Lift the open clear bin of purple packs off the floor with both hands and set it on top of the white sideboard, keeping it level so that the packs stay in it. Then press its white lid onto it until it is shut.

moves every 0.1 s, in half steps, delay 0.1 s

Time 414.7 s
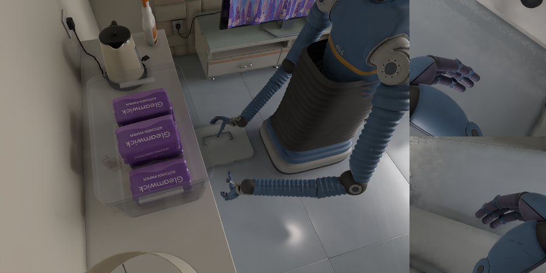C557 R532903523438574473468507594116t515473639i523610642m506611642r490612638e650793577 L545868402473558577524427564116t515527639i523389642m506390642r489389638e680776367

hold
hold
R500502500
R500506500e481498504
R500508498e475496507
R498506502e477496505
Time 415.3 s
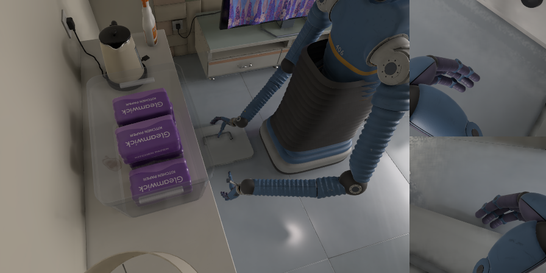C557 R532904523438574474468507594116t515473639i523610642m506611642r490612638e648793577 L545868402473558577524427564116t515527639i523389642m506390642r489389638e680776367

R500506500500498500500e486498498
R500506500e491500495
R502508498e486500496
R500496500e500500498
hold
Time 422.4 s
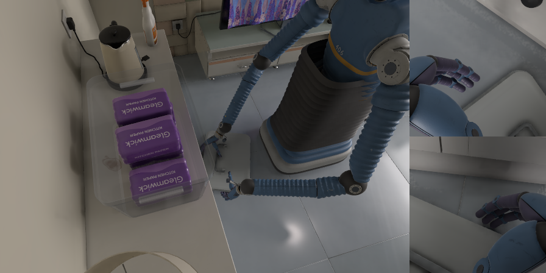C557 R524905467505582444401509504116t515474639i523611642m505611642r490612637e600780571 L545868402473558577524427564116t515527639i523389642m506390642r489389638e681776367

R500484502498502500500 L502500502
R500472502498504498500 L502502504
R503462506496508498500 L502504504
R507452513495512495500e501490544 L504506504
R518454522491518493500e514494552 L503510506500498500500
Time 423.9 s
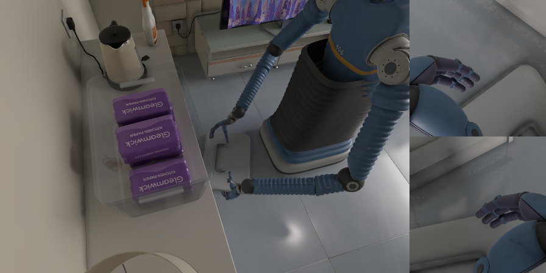C557 R538884491483566427423538552116t515473639i523611642m505611642r490612637e626781603 L546876405472558576523427564116t515527639i523389642m506390642r489389638e680779372

R533492544485532490500e569508516 L504506504
R531496542485532490500e584514502 L504506504
R531498542485534488500e596518489 L502508504500498500500
R531498542485534488500e603518480 L502508504
R531498542485532490500e608518468 L504508504
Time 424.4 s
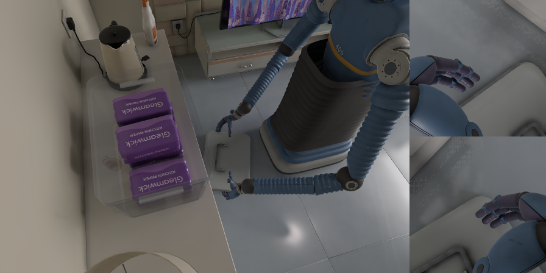C557 R546883503467559426447553566116t515473639i523611642m505611642r490612637e647784606 L547879406472558576522427564116t515527639i523389642m506390642r489389638e680780373

R531498542485532490500e609516460 L504506504
R531498542485532488500e602512456 L503506506
R530498540485532488500e592508454 L501506506
R526498535489528491500e580506451 L502506504
R521498527491522493500e561504459 L502504502
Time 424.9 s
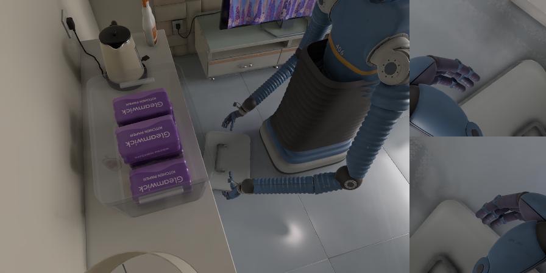C557 R553883514452553430473567569116t515473639i523611642m505611642r490612637e674787598 L548882408472558576522427564116t515527639i523389642m506390642r489389638e680780375

R514498516494514497500e535502476 L502502502498498500500
R507498509496508498500e515500490
R504498504e505500495
Re500502496
hold
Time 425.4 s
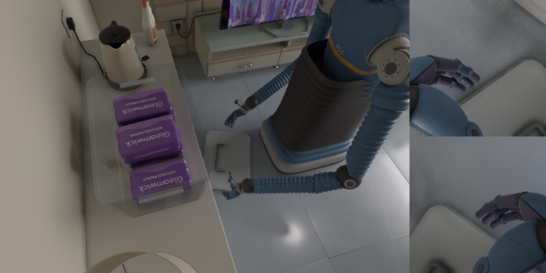C557 R555883518447552433482570569116t515473639i523611642m505611642r490612637e683787592 L548883408471559576521427565116t515527639i523389642m506390642r489389638e680781376

hold
Re489498511
Re474494529
Re463492544
Re458490547
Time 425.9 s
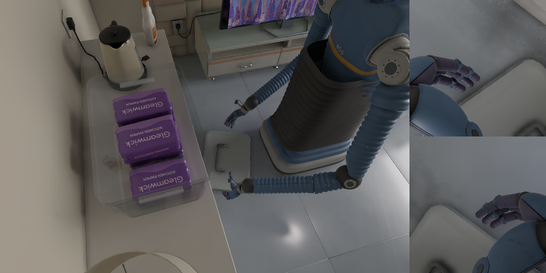C557 R555883518447552433482570569116t515473639i523611642m505611642r490612637e681787595 L548883408471559576521427565116t515527639i523389642m506390642r489389638e680781376

Re456488545
Re455488541 L500496500
R500508496e461494526 L504506502
R501520492e469502506 L505520505
R499530488e477508487 L507532507
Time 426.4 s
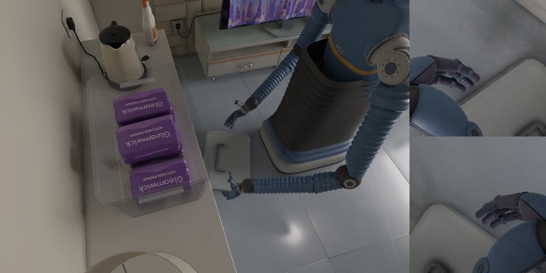C557 R555885517447552433482570569116t515473639i523611642m505611642r490612637e671784605 L548884408471559576521427565116t515527639i523389642m506390642r489389638e680781376

R500538484500498500500e485512474 L507538509500498502500
R498538484e488514466 L507540511
R498532486e490512469 L505534513
R500520484e493510475 L502518514500500500500
R500508482e496508479 L504506519
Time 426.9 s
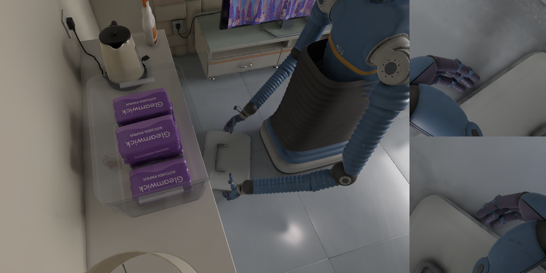C557 R555894513448552432481570569116t515473639i523611642m505611642r490612637e667787600 L549894411470558575521427565116t515527639i523389642m506390642r489389638e677783381

R498500482e496506483 L504500521
R496496481e494506485 L502496518
R498496482m500499500e491504491 L502498516
R500498482m500497501r500498501e484502498 L502498518
R500498486m499494501r499496501e486500500
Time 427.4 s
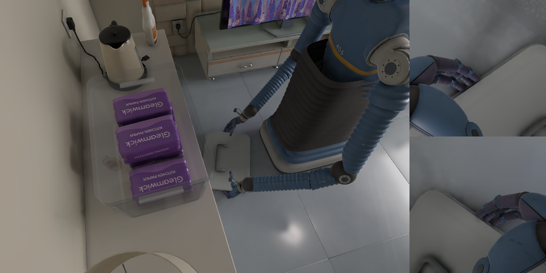C557 R555895509448553434482569570116t515473639i523611642m507616641r490616636e666788596 L550895414470559575521428566116t515527639i523389642m507386641r490386637e678784383

Rr499494502e492500497 Lm499506501r500504501
Rm498491502r498493502 Li500502500r500505501
Rm498491502r498493502 Lm499508502r500506501
Rm498490502r498492502
Rm498489503r498491502 Li500502500m498509502r499507502
Rm498488502r498491503 Li500503501m498510502
Rm498488502r499491503 Lr499507502
Rm498487502r499491503 Lm499511502r500508502
Li501502501m499512503
Rm499487502r499491502 Lr500508502
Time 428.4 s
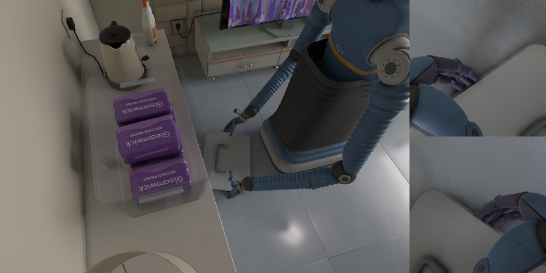C557 R554895510448554434482568571116t515473639i523611642m506614642r489613637e665788597 L550895414470561574521429567116t515527639i523389642m506386641r490387637e678784384

Rm499486502r499491502 Lm499513503
Rr499490502 Lr500508502
Rm499485502 Li500502500m498514502
hold
Rm499485502 Lm498515502r499508502
Rm499484502
Rr499490502 Lm499516502
Li499500500r500508502
Rm499484502
Rm499483502 Lm499517501
hold
Rm499483502 Li500499500m499518501
Rm499483502
hold
Rm499482502r500491501 Lm500518501r501508501
R500492484 L500494516m500519501
R500484484e507502495 L500486516
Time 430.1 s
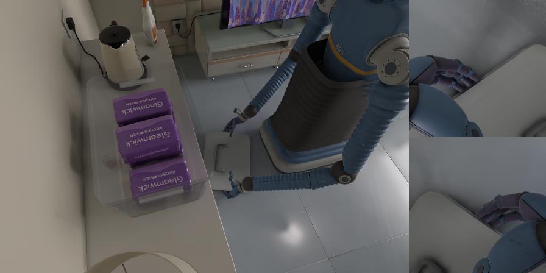C557 R555895510448555435482568571116t515473639i523611642m506612642r490611637e665788597 L550895414470561573521429567116t515527639i523389642m506388642r490389637e678784383

R500470482m499482501e521502492 L504472517r500506501
R502448480492498501500r499493502e538502488 L509452513508498499500
R501426476492496501500e552500482 L513430510508496501500
R501406474492494501500e566500473 L519408506508496501500m499519502
R501394470492492503500e561500477 L524396501508496499500r499505502
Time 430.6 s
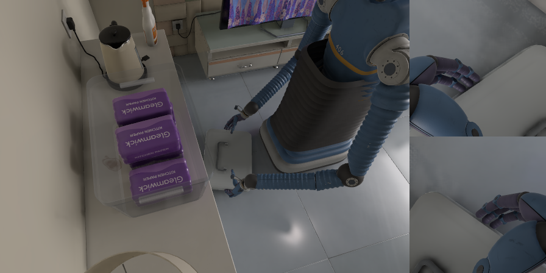C557 R555883509449555434481568571116t515473639i523611642m506611642r490611638e673788595 L552883412468561572520430568116t515527639i523389642m506388642r490389637e684783379

R504390468492492503500m499482501r499493502 L530392500510494499500
R502390464492490501500r499494501 L533390496510492501500m498520502
R500388462490488501500e490490531 L533390494508492501500e555474460
R501390458490488501500e482492530 L533392492508492501500e551470458
R501390456492488501500e479494524 L533392490510492501500r500505501e549470459
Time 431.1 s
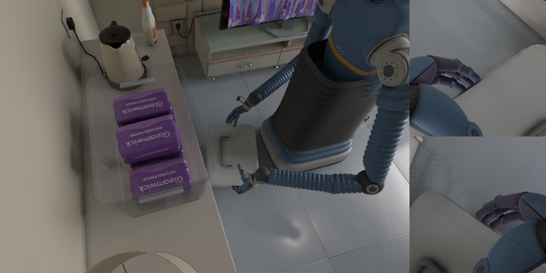C557 R556855503454555430476568569116t515473639i523611642m506611642r489611637e681786596 L560855407463562569514430570116t515527639i523389642m506388642r489389638e701777369

R499390456492488501500r499495502e474498517 L534392488510492501500m499521501e547470463
R497390453490488499500e468500512 L530390487510492501500e543468463
R494390451490488499500e463504506 L528390487510492501500m499522501e536468464
R490388450490488501500r499494501e456506497 L522388486510492501500e530466463
R488390450490488501500m498481502e453508490 L518390484508492501500e524466465
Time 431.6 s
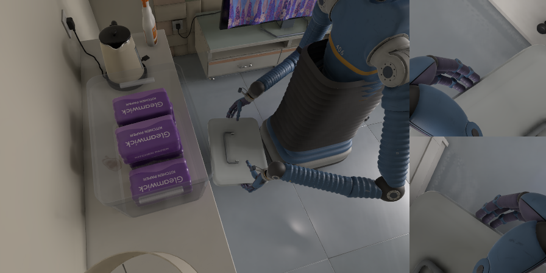C557 R555827494460555427470568567116t515473639i523611642m507612642r489612638e674786600 L569827399457561566508430571116t515527639i523389642m506388642r489389638e713768358

R486390450492488499500e446510484 L514388484508492501500e518468466
R486390450492488499500e440512477 L512390485510492501500m499522501e514468467
R484390450490488499500m498480502e437512470 L508392485510494503500r501504501e508468467
R482390450490488499500e432512464 L504390484508494503500m500523501e502470468
R480390451492490499500e426512457 L500390486508494503500e495472471
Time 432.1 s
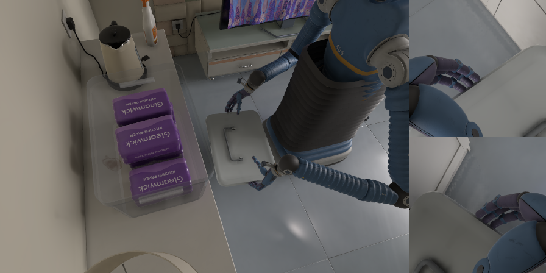C557 R551799484467555423464568564116t515473639i523611642m506613642r489612637e659788596 L572799391451561562502430571116t515527639i523389642m506388642r489389637e718758347

R480388451492490499500m499479501e423510451 L497388488510494503500e491474471
R479390453490490499500m499478501r500493501e420506446 L497390490510494503500e487474472
R479388455490490499500e416502446 L497388490508494503500m498524501
R479388457490490497500e400492456 L495388491508494503500r499504501
R479388457490490497500r500493502e397486454 L495388493510496503500
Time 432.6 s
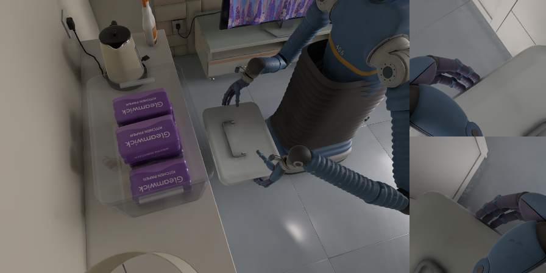C557 R544770475471555421460567562116t515473639i523611642m506612642r490612637e637790584 L572771383446561558497430571116t515527639i523389642m507388642r490389637e715749337

R480388461492490497500m498477501e406486441 L496388496510496503500
R482386462492488499500e414486429 L496386498508494503500m498525501
R484386464490488499500e414480428 L496384500508494503500r500503501
R484386466490490497500e412474427 L498386502510496503500
R486384468490490497500m498476501r499493502e395454453 L500386504510496503500m499526501
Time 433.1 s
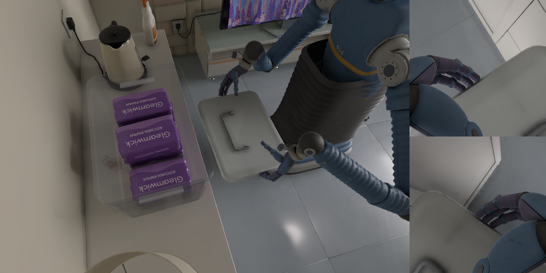C557 R538742468477555420455568559116t515473639i523611642m506612642r490612637e610784571 L572742378443561554492430571116t515527639i523389642m506388642r489388637e707740329

R488384468492490497500e380436478 L501384506507496505500
R489388473492490497500e366412512 L501386510507496505500
R491390475490490497500m498476502e361392536 L503388510510496503500m499527501e454466477
R493386477490490497500m498475502e369380535 L503386510510494503500e464432462
R495384475490490497500r499492501e387380521 L503384510507494505500m498528501e478402451
